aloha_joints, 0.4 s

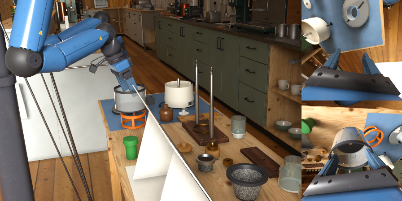R joints -23 -32 133 -9 -84 28, 304 -161 183, 34 -3 -94, 10 99 0, 85. L joints 0 -7 119 0 -92 40, 457 216 204, 34 0 -94, -60 77 -22, 67. Torso joints 830. Base. Camera -247 -1242 524, 48 82 -30, 85 -52 -5
[0.002, -0.122, 2.079, 0.004, -1.613, 0.696, 0.71, -0.394, -0.551, 2.325, -0.162, -1.467, 0.489, 0.90, 0.830, 0.000, 0.000, 0.000]

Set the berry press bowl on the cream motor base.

[0.003, -0.122, 2.078, 0.004, -1.613, 0.696, 0.71, -0.396, -0.546, 2.327, -0.164, -1.473, 0.491, 0.95, 0.830, 0.000, 0.000, 0.000]
